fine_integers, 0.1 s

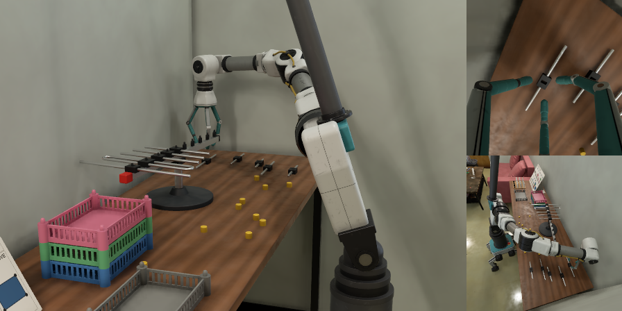R 534 -713 71, 0 -1 -100, -98 19 0, 51, tips 0 -32 200, 27 16 199, -27 16 199. Base. Camera 140 1525 597, 13 -96 -24, -99 -13 0
53427,-71304,7143,19917,-24212,20,5069,0,-3209,19955,2739,1593,19923,-2717,1586,19933,0,0,0

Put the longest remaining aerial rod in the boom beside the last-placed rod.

53595,-70747,5529,19941,-24257,-15,5097,0,-3194,19894,2744,1606,19918,-2722,1599,19928,-7,-14,-2
